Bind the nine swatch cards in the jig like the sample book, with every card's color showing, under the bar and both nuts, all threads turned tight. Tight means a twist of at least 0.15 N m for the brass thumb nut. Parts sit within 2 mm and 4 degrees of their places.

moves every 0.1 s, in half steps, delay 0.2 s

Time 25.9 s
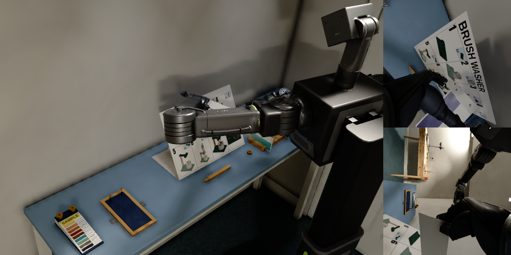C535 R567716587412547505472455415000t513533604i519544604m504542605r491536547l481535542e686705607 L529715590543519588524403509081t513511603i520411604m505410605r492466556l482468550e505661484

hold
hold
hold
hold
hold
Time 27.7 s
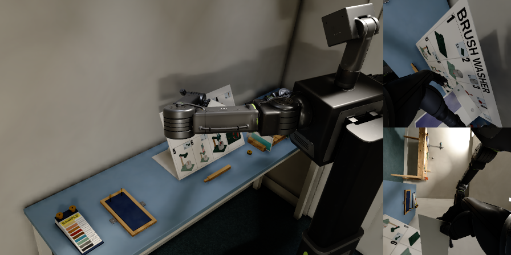C535 R567717587412547505472455415000t513533604i520545605m505543605r491536547l481535542e685705607 L531719595547524585519403517081t513511603i520411604m505410605r492466556l482468550e504662490

L520510530486500502500
L516504525484500508500
Ri498495498 L514498518480500513500
L510496513479498514500
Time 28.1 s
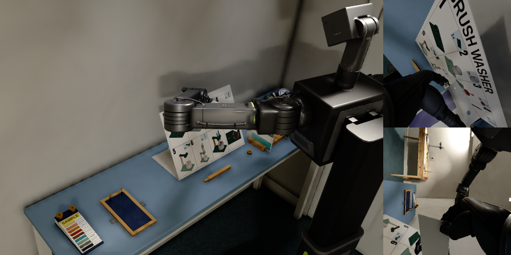C535 R567717587412547505472455415000t513533604i520545605m505543605r491536547l481535542e685705607 L534722600549530582518405525081t513511603i520411604m505410605r492466556l482468550e503663500

L508494509483498512500
L506496505487498508500
hold
hold
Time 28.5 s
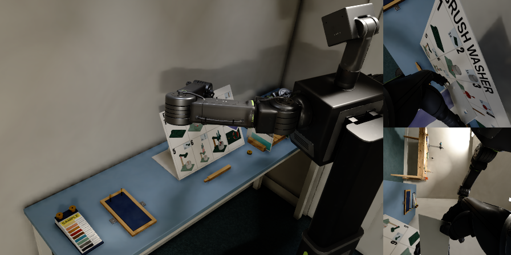C535 R567717587412547505472455415000t513533604i519545605m505543605r491536547l481535542e685705607 L535722603546542578524409535081t513511603i520411604m505410605r492466556l482468550e504661507

hold
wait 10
L501498496
L499498492504502498500
L493496482509502494500
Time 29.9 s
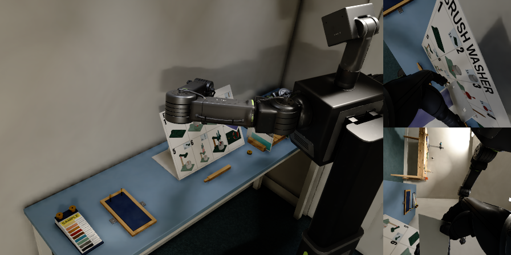C535 R567717587412547505472455415000t513533604i519545605m505543605r491536547l481535542e685705607 L535722603545545577525410537081t513511603i520411604m505410605r492466556l482468550e504660508

L488496473516502492500
L481494466520500490500
L480492463521500488500
L482494467518500489500
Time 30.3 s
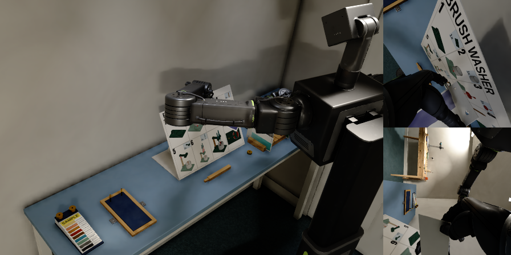C535 R567717587412547505472455415000t513533604i519545605m505543605r491536547l481535542e685705607 L534722601547540579523408533081t513511603i520411604m505410605r492466556l482468550e504661504

L488494476513500492500
L495498486508500496500
L499498494
hold
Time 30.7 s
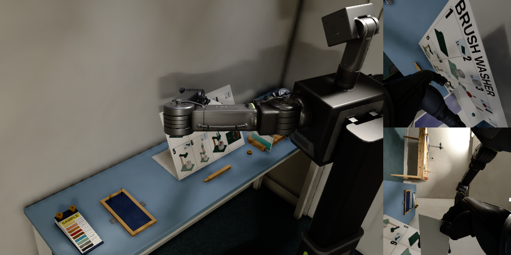C535 R567716587412547505472455415000t513533604i519545605m505543605r491536547l481535542e685705607 L531721596549529582517404524081t513511603i520411604m505410605r492466556l482468550e504662494

hold
hold
hold
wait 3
L505498504500502500500
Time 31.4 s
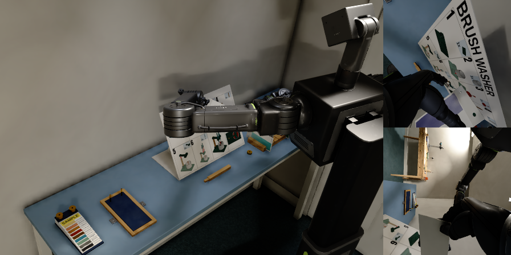C535 R567717587412547505472455415000t513533604i519545605m505543605r491536547l481535542e685705607 L531720595549527583516404521081t513511603i520411604m505410605r492466556l482468550e504662493

L509500512501506498500
L514502521504508498500
L518504529506508499500
L522504531502508501500
L523504532498506503500
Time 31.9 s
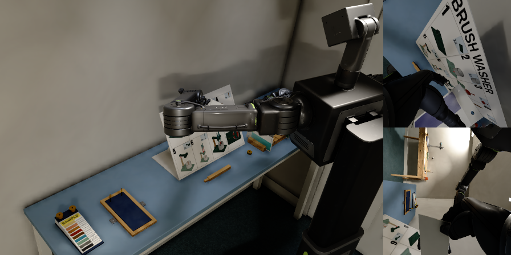C535 R567717587412547505472455415000t513533604i519545605m505543605r491536547l481535542e685705607 L532721597552525581516403520081t513511603i520411604m505410605r492466556l482468550e504663495

L523502530492504507500
L519500524487500510500
L515498516483498512500
L512496511482498514500
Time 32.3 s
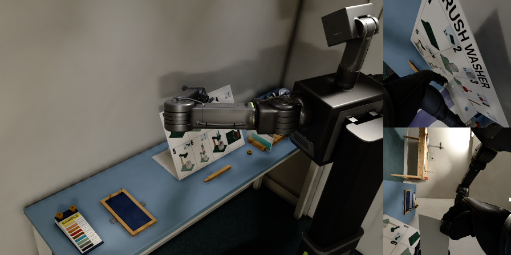C535 R567717587412547505472455415000t513533604i519545605m505543605r491536547l481535542e685705607 L535722602554527579518404520081t513511603i520411604m505410605r492466556l482468550e504664501

L510496507483498512500
L506496505488500509500
L506498502494500505500
L503498500
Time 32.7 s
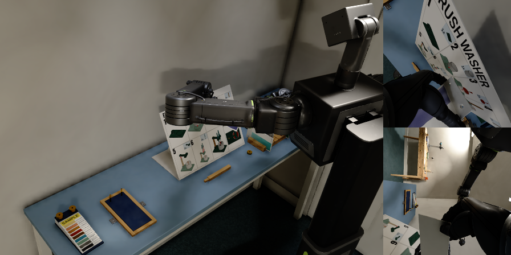C535 R567717587412547505472455415000t513533604i519545605m505543605r491536547l481535542e685705607 L537722605551539576525408530081t513511603i520411604m505410605r492466556l482468550e504662508

hold
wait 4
Lt500495501i500508501m500506500
Lt500489501m500511500
Lt500492501i500507501
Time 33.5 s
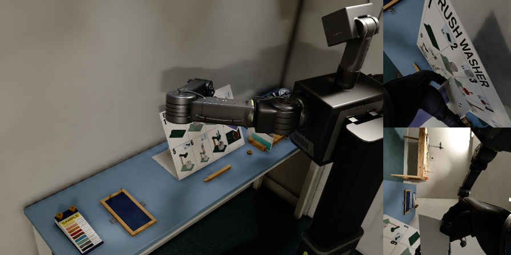C535 R567717587412547505472455415000t513533604i519545605m505543605r491536547l481535542e685705607 L537722605551542576527409532081t513511603i520411604m505410605r492466556l482468550e504661509

Lt500499500i500499500m500505500
Lt500495501i500504501m500499500
Lt500490502i500507501m500501500r500500498l501499498
Lt500489502
Li500507501m500503500r500500497
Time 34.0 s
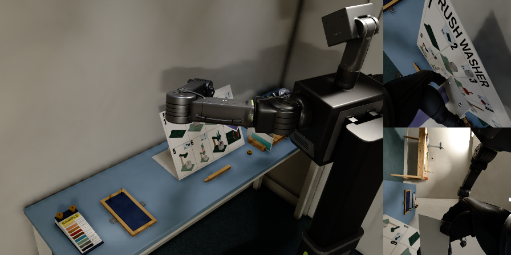C535 R567717587412547505472455415000t513533604i519545605m505543605r491536547l481535542e685705607 L537722605551542576527409532076t513506604i520415605m505420605r492466556l482468550e504661509

Ll500500498
Lr500500498
hold
Lr500500498l500500498
Rt500507498m500496498
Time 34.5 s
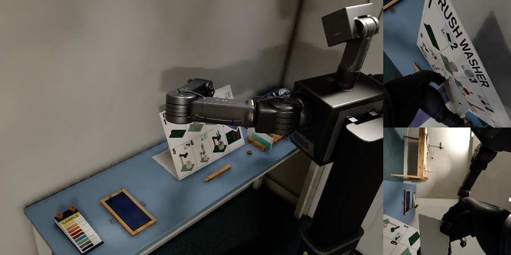C535 R567717587412547505472455415000t513533604i519545605m505543605r491536547l481535542e685705607 L537722605551542576527409532074t513505604i520417605m505421605r492467552l482467547e504661509

Rt500502499i500498499m500499499
Rt500499500i500501500m500501500 Lr500499498l501499498
Rt500499500i500502500m500501500
Rt500498500i500502500m500502500
Rt500498500i500503500m500503500
Rt500494500i500506500m500507500r500499501l500500501
Rt500494500i500507500m500510500l501498502
